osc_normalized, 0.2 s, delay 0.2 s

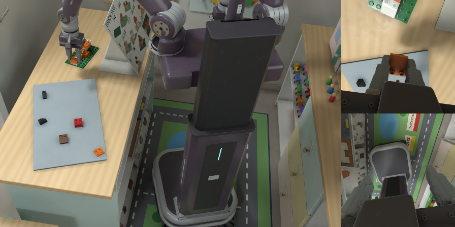R 329 -119 958, 0 0 -100, 0 -100 0, 94. L 301 538 892, -1 0 -100, -33 -94 0, 30. Base. Camera -1070 444 2065, 64 -17 -75, -18 -98 6

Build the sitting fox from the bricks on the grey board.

[0.000, 0.000, 0.000, 0.000, 0.000, 0.000, -1.00, 0.279, -0.082, 0.006, 0.002, 0.001, -0.081, 1.00, 0.000, 0.000, 0.000]
